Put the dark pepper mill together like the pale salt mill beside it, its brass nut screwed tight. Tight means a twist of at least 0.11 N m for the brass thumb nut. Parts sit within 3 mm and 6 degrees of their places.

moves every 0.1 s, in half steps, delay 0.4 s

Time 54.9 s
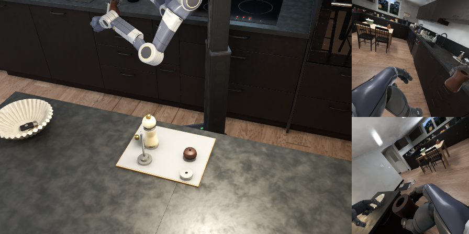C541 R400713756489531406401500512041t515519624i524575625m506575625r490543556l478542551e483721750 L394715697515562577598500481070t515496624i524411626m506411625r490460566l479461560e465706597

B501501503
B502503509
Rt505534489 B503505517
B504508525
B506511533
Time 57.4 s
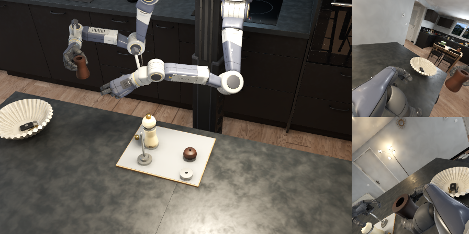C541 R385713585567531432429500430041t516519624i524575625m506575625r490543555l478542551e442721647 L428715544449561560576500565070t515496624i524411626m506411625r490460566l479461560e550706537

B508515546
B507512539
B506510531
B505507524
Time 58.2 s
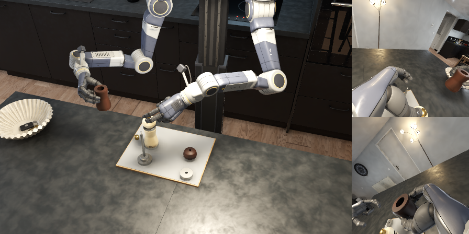C541 R418713530585531457455500411041t516519624i524575625m506575625r490543555l478542551e452721606 L472715504432561540551500586070t515496624i524411626m506411625r490460566l479461560e589706537

hold
hold
hold
hold
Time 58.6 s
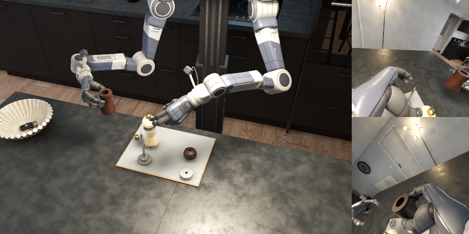C541 R422713525586531460458500409041t516519624i524575625m506575625r490543555l478542551e454721603 L476715501431561538548500588070t515496624i524411626m506411625r490460566l479461560e593706538

hold
hold
R504498500 L504500500t500501500i500499500m500499500
R517496490500498500500 L513512493497498494500
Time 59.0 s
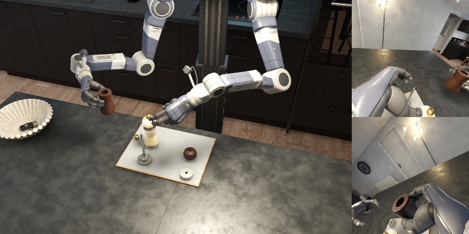C541 R421713525586531460458500409041t516519624i524575625m506575625r490543555l478542551e454721603 L476715502431562538548500588070t515496624i524411626m506411625r490460566l479461560e593706538

R535496475500496500500 L524528482493496485500
R552496461500494500500 L533544471490494479500m500499500
R565496450500492500500 L542556464489492473500
R571496447500490500500 L546564460487492471500
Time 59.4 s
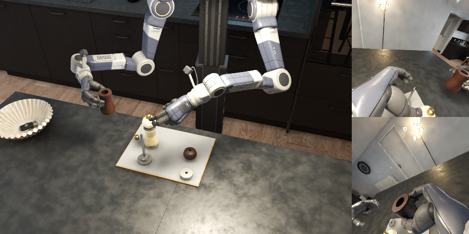C541 R422713525586531460458500409041t516519624i524575625m506575625r490543555l478542551e454721603 L476715501431562538548500588071t515496624i524410626m506411625r490460566l479461560e593706538

R571496447500490500500 L546566460485492470500e507490491
R572496445500492500500 L544566460485492468500
R572496445500492500500 L544564460485492468500
R567496448500492500500 L544566462487492469500
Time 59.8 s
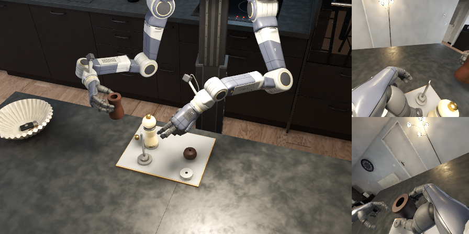C541 R434712515588531465463500407041t516519624i524575625m506575625r490543555l478542551e457722601 L484727494442576529543498590072t515497624i524410626m506410625r490460566l479461560e594705537

R558498455498494500500 L542568462487492469500
R541508470498496500500 L540566462487492473500
R521518486500498500500 L533564469488494477500e485496493
R508514497 L517558486492496483500e482498494
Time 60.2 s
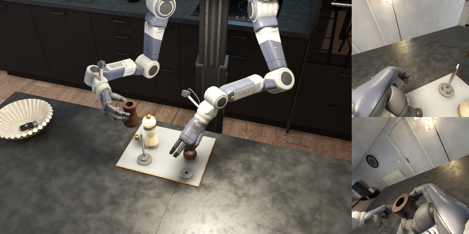C541 R450712503591531472470500405041t516519624i524575625m506575625r490543555l478542551e458722599 L495742484461590517538499593072t515497624i524410626m506410625r490460566l479461560e595704536

L502546498
R502498504 L498526504
L500506502
hold
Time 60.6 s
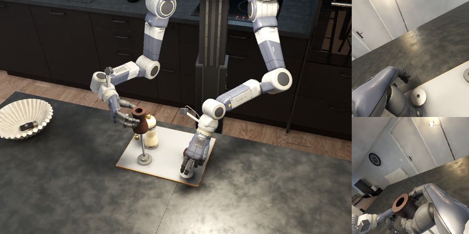C541 R457714497592531475473500404041t516519624i524575625m506575625r490543555l478542551e459722596 L503758475479597508533499594072t515497624i524410626m506410625r490460566l479461560e593703535

L502498502
hold
hold
hold
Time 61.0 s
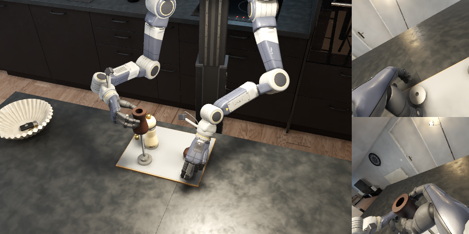C541 R457715497592531474473500404041t516519624i524575625m506575625r490543555l478542551e459722597 L503763475480598507532500595072t515497624i524410626m506410625r490460566l479461560e591704535

R504496504
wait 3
R500518504496500498500
R498538504495500493500
R498556504
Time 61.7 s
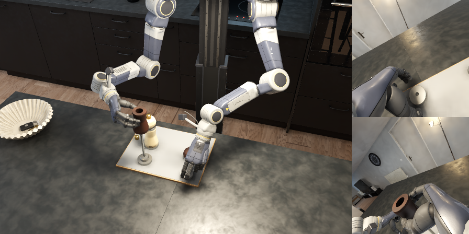C541 R457714497592531474473500404041t516519624i524575625m506575625r490543555l478542551e459722597 L503763475480598507532500595072t515497624i524410626m506410625r490460566l479461560e591704535

R500568502
R502572502
R502572502
R502572502
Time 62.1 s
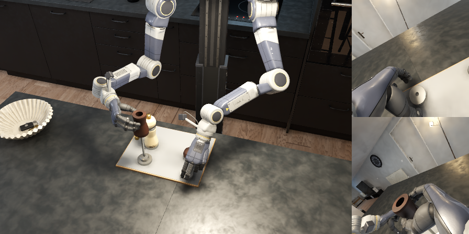C541 R457720497593527474473499404041t516519624i524575625m506575625r490543555l478542551e461722597 L503763475480598507532500595072t515497624i524410626m506410625r490460566l479461560e591704535

R502572502e490498497
R502566502
R500556502
R502540502
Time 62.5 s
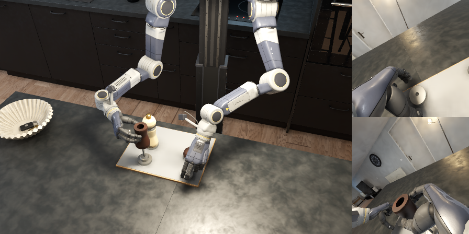C541 R457737497593527474473499404041t516519624i524575625m506575625r490543555l478542551e462723598 L503763475480598507532500595072t515497624i524410626m506410625r490460566l479461560e591704535

R502530502
R502526502
R502522502
R502512502
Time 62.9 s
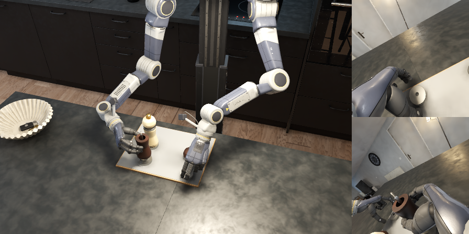C541 R457751497593527474473499404041t516519624i524575625m506575625r490543555l478542551e461722597 L503763475480598507532500595072t515497624i524410626m506410625r490460566l479461560e591704535

hold
hold
R502500502t501518497i500491499m499491498 L498516504
Rt500499500i500499500m500499500 L494532503t500496500i500503500m500504500
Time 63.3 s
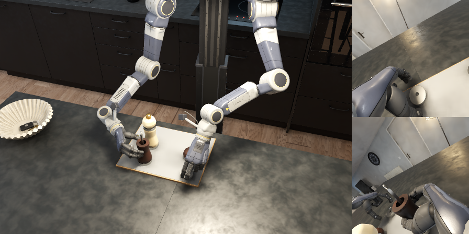C541 R457756497593527474473499404041t516519624i524575625m506575625r490543555l478542551e460722595 L503763475480598507532500595072t515497624i524410626m506410625r490460566l479461560e591704535

Rt500498500i500501500m500501500 L494534503t500495500i500504500m500505500
Rt500498500i500503500m500503500 L496526504t500495500i500504500m500505500
Rt500497500i500504500m500504500 L498514504t499496500i500504500m500504500
R502498502498500500500t500492500i500508500m500508500r500499502l500499501 Lt500496500i500501500m500502500
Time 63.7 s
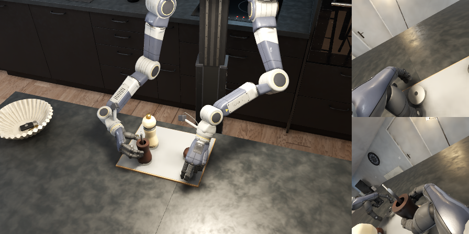C541 R457756497592527474473499404041t516519624i524575626m506575626r490543555l478542551e459722595 L502765476480598507532500595072t515497624i524410626m506410625r490460566l479461560e590705536

Rt499493500i499506500r500498506l500498505 Lt500490500i500505500m500505500r500500498l500500498
Rt499496500i499503500m500504500r500499504l500499504 Lt500498500i500501500m500501500r499500500l500500499
Rr500497504l501498504 Lt500492500i500505500m500505500r500500499l500500499
R502498502r500499505l501499504 Lt500497500i500503500m500504500r500500498l500500499
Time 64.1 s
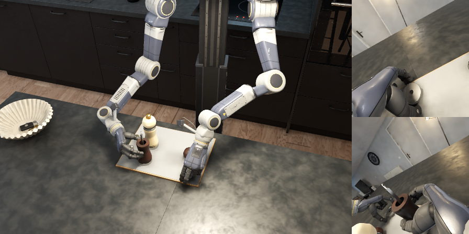C541 R457757497592527474473499404049t516515624i524579626m506578626r490543556l478542551e460722595 L501770476480598507532500595061t515491624i524415626m506415625r490460566l479461560e587706536

Rl501499504 Ll500500498
hold
Rr500500502 Lt500497499m500504499r500499498l500499498
Rl500500501 L502496504t500496499i500502500
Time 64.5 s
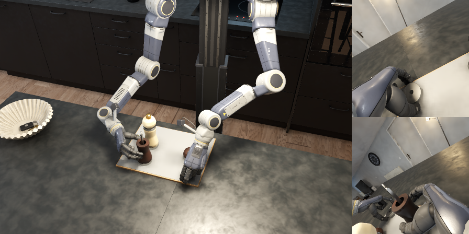C541 R457757497593527473473498404059t515510624i523583626m506584626r490540561l478539555e459722595 L501770476480598507532500595052t515485624i524418626m506417625r490460565l479461558e587706536

L502476504500502500500t500495499m500505499r500499498l500499498
R498496504t500498500i500503500m500503500 L497454506500504500500t500490499i500507499m500508499r500500498
R479492508502500502500 L481436510500508500500t501489499i500508499m500508499e502478478
R458484516503502506500t500496500i500504500m500504500 L462426518500514500500t501487498i499508499m500509499r499500498l500500499e491470469
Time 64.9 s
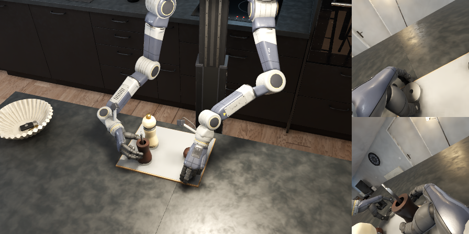C541 R457757497593527473473498404059t515510624i523583626m506584626r490540565l479539559e459722595 L501770476480598507532500595049t515483624i524419626m506418625r490459562l478460556e587706536

R441468529505504511500t500496500i500504500m500504500 L449426527500518500500t501484497i499508499m500509498r499499498l500500499e481470468
R434454542507506515500 L445428531500518500500t501483497m500509498l500499498e475470471
R439442550506510519500t500498500 L443428531500518500500t501482497i499509499m499510498e467466471
R448434557508510521500 L443428531500518500500t501481496r500499499
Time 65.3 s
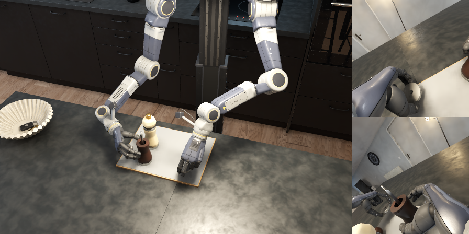C541 R453756498592529473473499404063t515508624i523586626m506586626r490540566l479539560e459721595 L498759477480598507537500593046t515483624i524422625m507421625r490459560l478460555e589704534

R452432560510510523500 L441432533500518500500t502479496i499510499m500511498r500499499l501500499
R454432558510510523500 L436438534500518500500
R455434554510508523500 L432444536500518500500t502478495m500512497r500500498l500500499
R457438550510508521500 L432448536500518500500e445462485
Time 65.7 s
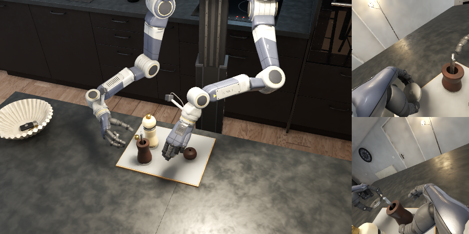C541 R439745507586541470467499406070t515505625i524589626m506589626r490540566l479539560e459722600 L485744484482598510549500587045t515482624i524422625m506421625r490458558l478459553e584697528

R466452541507506515500 L434450534500518502500e447464489
R477466530505504511500 L441460533500516502500e448468495
R490480517 L460484524500510502500
L481506512500504502500
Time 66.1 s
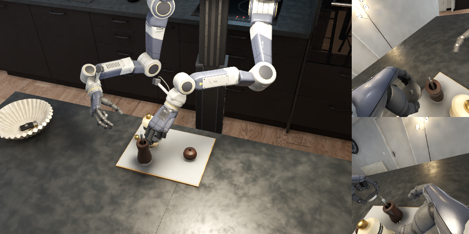C541 R428732519574558467459500409070t515505625i524589626m506590626r490540566l479539560e460723603 L470731491484598513561500579045t515482624i524422625m506421625r490457557l478459552e573690523

L497510506500502500500
hold
hold
L502498502
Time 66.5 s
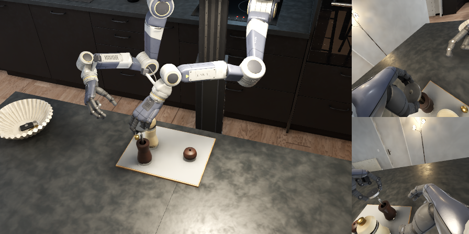C541 R422726525569564467456500410070t515505625i524589626m506590626r490540566l479539560e458722604 L458725497485598514569500573045t515482624i524422626m506421625r490458556l478459551e563683522

L502500502
L502512502
L504526502
R504498500500500502500 L504530502
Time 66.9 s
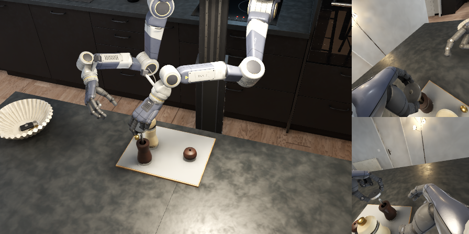C541 R423726525569564467457500410070t515505625i524589626m506590626r490540566l479539560e458722604 L458726497485598514569500572045t515482624i524422626m506421625r490458556l478459551e562683523

L504530502
L504536502
L504540502
L504542502
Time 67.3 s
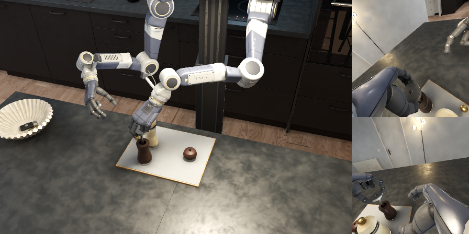C541 R423726525569564467457500410070t515505625i524589626m506590626r490540566l479539560e458722604 L458730497485598514569500572045t515482624i524422626m506421625r490458556l478459551e562685523

L502540502
L502534502
L504524502e498502502
L504510500
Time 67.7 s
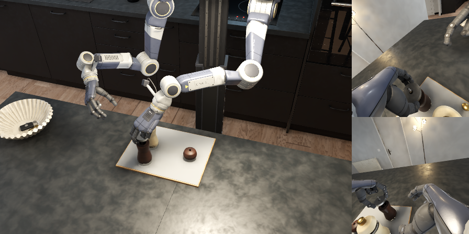C541 R423726525569564467457500410070t515505625i524589626m506590626r490540566l479539560e458722604 L458739497485598515569500572045t515482624i524422626m506421625r490458556l478459551e562688525

hold
hold
hold
Lt500489498i499505499m500506499
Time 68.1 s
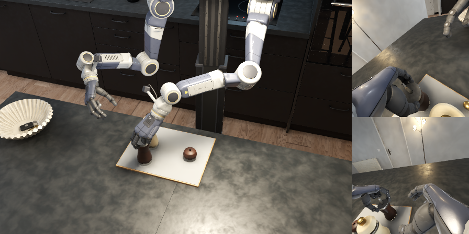C541 R423726525569564467457500410070t515505625i524589626m506590626r490540566l479539560e458722604 L458745497485598514569500572045t516482624i524422626m506422625r490458556l478459551e561690527

L504504502t500499500i500499500m500500501
Lt500501500i500498500m500498500
Lt500502500i500497500m500497500
Lt500503500i500496500m500497499
Lt500509500i500493500m500493500r500501502l500500501
Lr500503503l501501504
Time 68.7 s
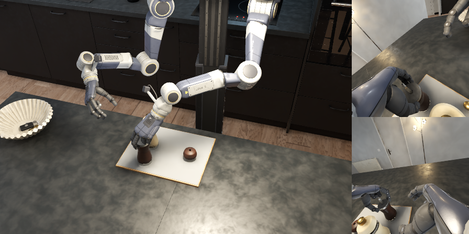C541 R423726525569564467457500410070t515505625i524589626m506590626r490540566l479539560e458722604 L458745497485598514569500572047t516483624i524421625m506421626r490458556l478459551e561690527

Lt499506500i500497500m500497500r500502506l500501503
Lr500501504l501502505
Lr500500503l500500503
L509486495502500502500t500503500i500497500m500497500r500500502
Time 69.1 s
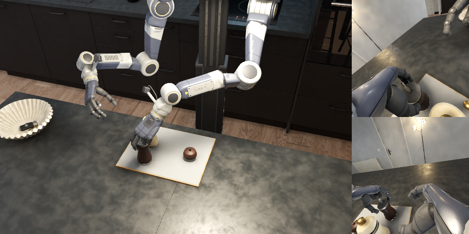C541 R423726524569564467457500410070t515505625i524589626m506590626r490540566l479539560e458722604 L458746497485598514569500572058t516489624i524416626m506415625r490458557l478459552e561690527

L519466486504500504500r500500502l500500502
L542460482507500509500t500506500i500494500m500494500r500500502
L574474479513498515500r500500502
R504498502 L596500483518498520500r500500502l501500501
